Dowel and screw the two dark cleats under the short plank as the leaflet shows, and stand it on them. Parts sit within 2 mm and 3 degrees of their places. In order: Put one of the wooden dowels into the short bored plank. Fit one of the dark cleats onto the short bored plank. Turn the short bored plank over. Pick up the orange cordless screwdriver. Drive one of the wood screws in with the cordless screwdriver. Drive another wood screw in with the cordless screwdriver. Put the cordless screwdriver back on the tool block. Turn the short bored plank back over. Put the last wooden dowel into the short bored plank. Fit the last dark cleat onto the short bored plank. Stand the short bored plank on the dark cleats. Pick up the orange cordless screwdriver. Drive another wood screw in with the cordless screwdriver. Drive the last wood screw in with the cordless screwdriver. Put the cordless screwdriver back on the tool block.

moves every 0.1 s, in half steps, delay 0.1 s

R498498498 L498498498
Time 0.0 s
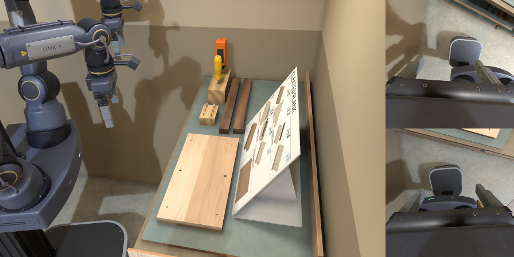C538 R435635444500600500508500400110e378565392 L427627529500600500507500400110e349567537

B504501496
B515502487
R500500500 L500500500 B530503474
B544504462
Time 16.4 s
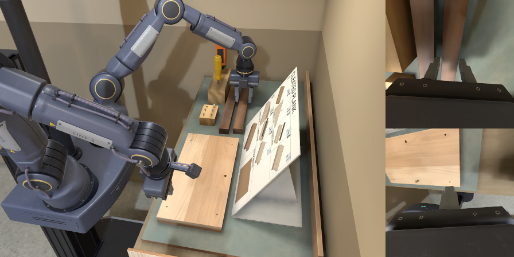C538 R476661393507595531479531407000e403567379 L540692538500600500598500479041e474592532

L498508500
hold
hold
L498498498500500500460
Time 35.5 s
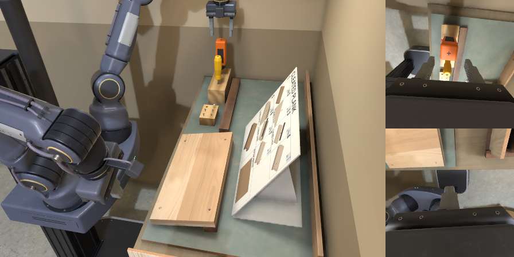C538 R452638372506595530480531407000e375568381 L520635575500600499598500478065e449578541

hold
hold
hold
hold
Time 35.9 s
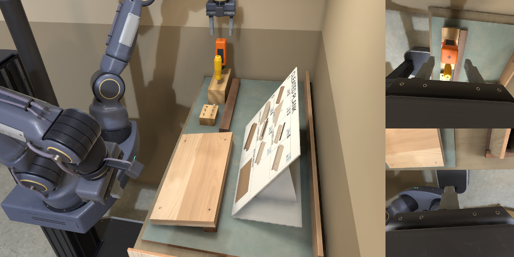C538 R452638372506595530480531407000e375568381 L520635577500600500598500478065e450579542

R496500498
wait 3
L498508500e497502508
L498520500
L498542500
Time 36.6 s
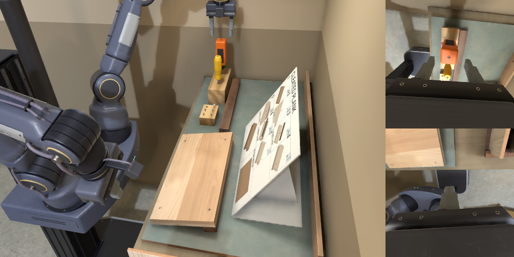C538 R451638372506595530480531407000e375568381 L520636577500600500598500478065e450579542

L498560500
L496574500
L496576500
L498568500
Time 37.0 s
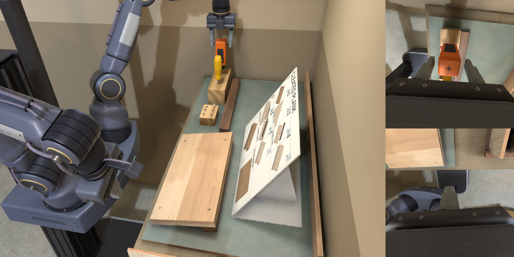C538 R451638372506595530480531407000e375568381 L520649577500600500598500478065e450580543

L498556498
L498536498
L496520500
L496508500
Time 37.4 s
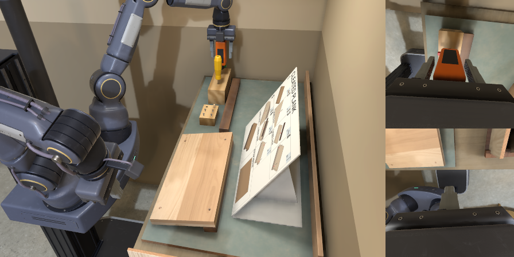C538 R451638372506595530480531407000e375568381 L520660577500600500598500478065e451581544

hold
hold
L498496500500500500460
L498496500500500500460
L498498500500500500460
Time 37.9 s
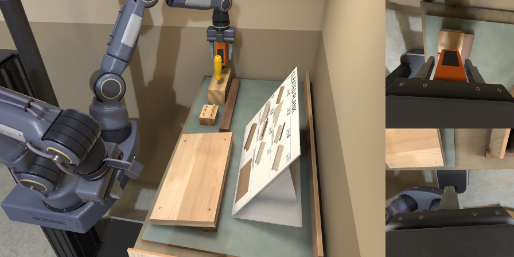C538 R451638372506595530480531407000e375568381 L520661577500600500598500478065e451581545

hold
hold
L498498498500500500460
L498498498500500500490
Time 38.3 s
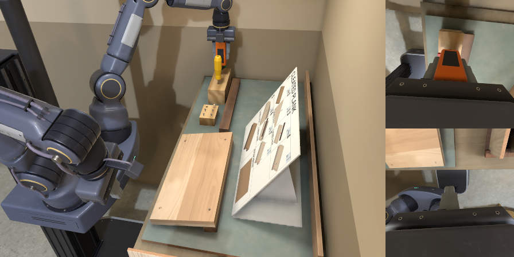C538 R451638372506595530480531407000e375568381 L520661577500600500598500478042e452581545

L498498498500500500490
L498498500500500500490
hold
hold
hold
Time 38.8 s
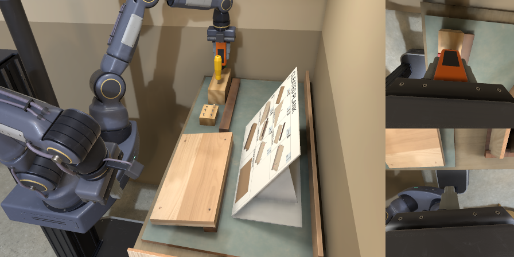C538 R451638372506595530480531407000e375568381 L520661577500600500598500478042e452581545

hold
L496482498
L496460498
L498432500
L494412499
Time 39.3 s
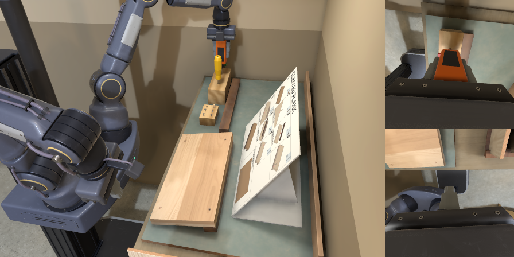C538 R452638372506595530480531407000e375568381 L520658577500600500598500478042e451581544

L480412496
L461426490
L434452482
L417470470
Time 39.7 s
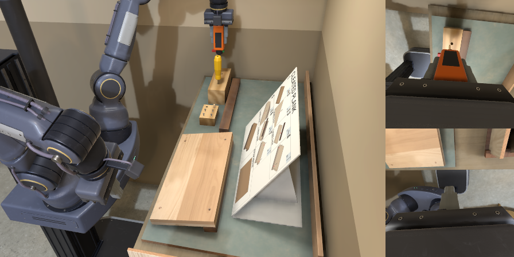C538 R451638372506595530480531407000e375568381 L516642576500600500598500478042e446577542

L422486445
L436490420
L456496398
L469500386
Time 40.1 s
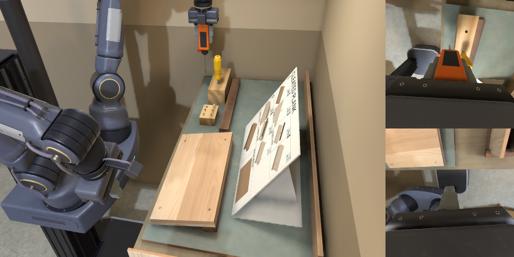C538 R451638372506595530480531407000e375568381 L501638566500600500598500478042e429569536

L482506379
L490510378
L500512379
L504514379
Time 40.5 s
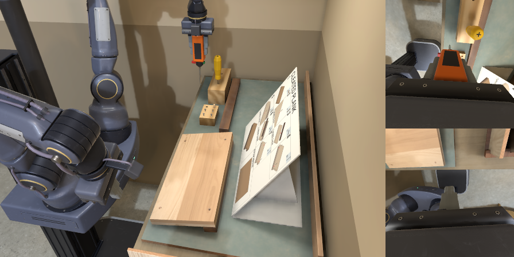C538 R451638372506595530480531407000e375568381 L497640542500600500598500478042e420567533

L507516383
L508516393
L505516423
L501518452
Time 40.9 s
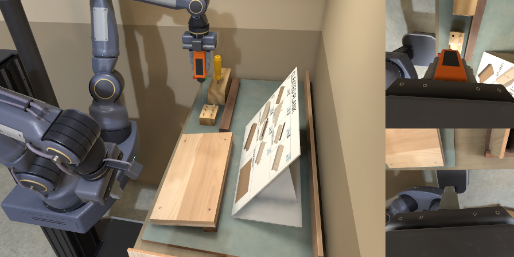C538 R451638372506595530480531407000e375568381 L498643518500600501598500478042e424567533

L500514480
L499508494
L498502500
hold
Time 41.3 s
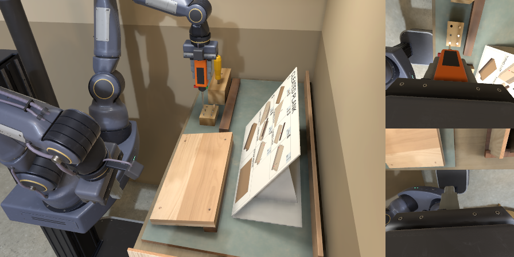C538 R451638372506595530480531407000e375568381 L499647511500600500598500478042e427568533

hold
hold
L500506504
L501516506
L498518504
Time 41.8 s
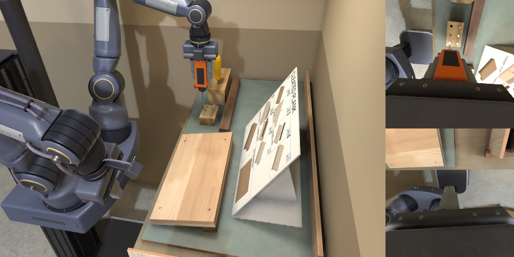C538 R451638372506595530480531407000e375568381 L499648511500600500598500478042e427568533

L498512502
L498508502
L498508502
L496508500
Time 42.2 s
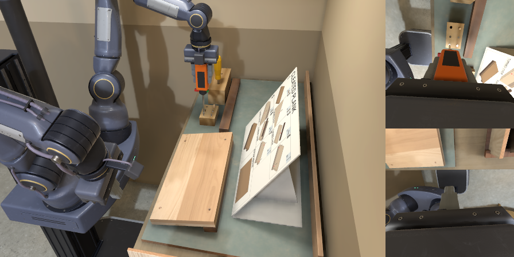C538 R451638372506595530480531407000e375568381 L499651512500600500598500478042e428568533

L498506500
hold
hold
hold
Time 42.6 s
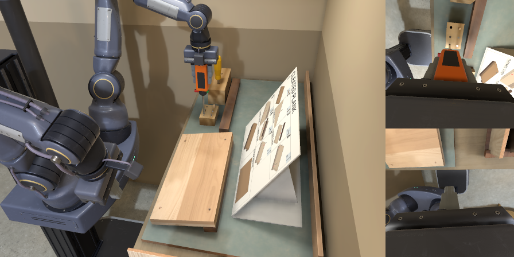C538 R451638372506595530480531407000e375568381 L499652512500600500598500478042e428568533

hold
L498500500
L498490500
R498498500 L498466500
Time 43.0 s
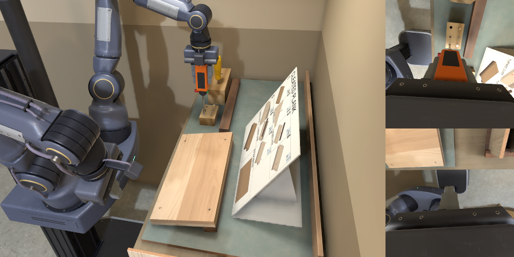C538 R451638372506595530480531407000e375568381 L499652512500600500598500478042e428568533

L498440500
L499428492500500498500
L504432478500500496500
L513448448499500492500
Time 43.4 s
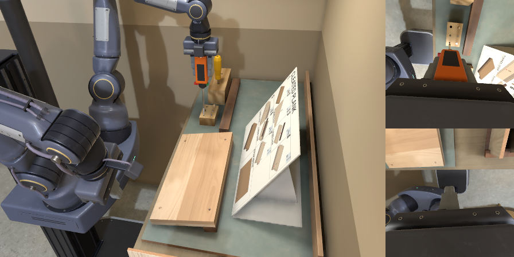C538 R451638372506595530480531407000e375568381 L499642512500600500598500478042e426567533

L523466421499500488500
L528480399499500486500
L528488395496498484500
L526492397496498484500
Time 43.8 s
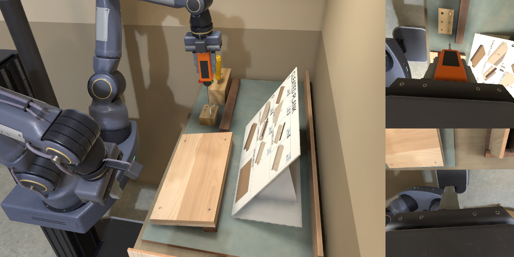C538 R451638372506595530480531407000e375568381 L504635497507600500597493478042e430568532

L521496410497500486500e547508487
L513502428497500490500
L504508455
L497508474
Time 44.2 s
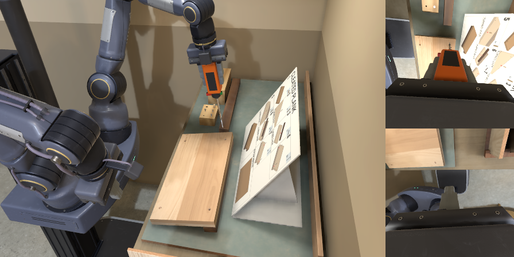C538 R451638371506595530480531407000e375568381 L509634478516599498596484479042e439569529

L496506484
hold
hold
hold
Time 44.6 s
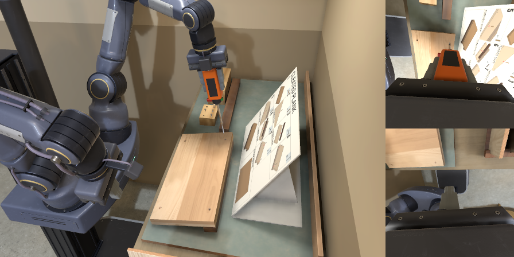C538 R451638371506595530480531407000e375568381 L508636473517599497596483480042e441570528

hold
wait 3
L499506494
L501516488
L501518488
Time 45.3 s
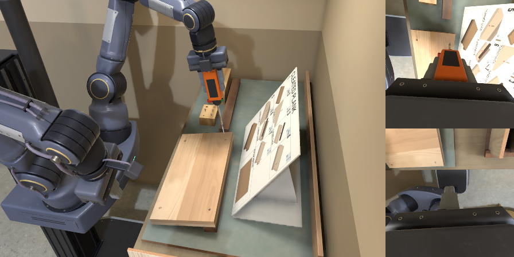C538 R451638372506595530480531407000e375568381 L509637473517599497596483480042e442570528

L501512494
L500510500
L498508502
L500508502
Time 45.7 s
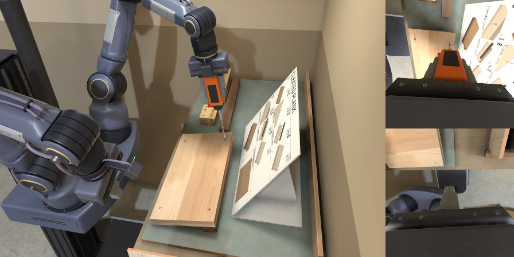C538 R451638371506595530480531407000e375568381 L509641472517599498596483480042e444570527

L500506500
L500506500
L500506500
L500504502
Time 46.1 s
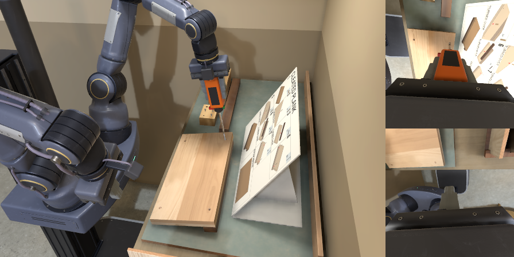C538 R451638371506595530480531407000e375568381 L510643471517599497596483480042e445570527

hold
hold
hold
hold
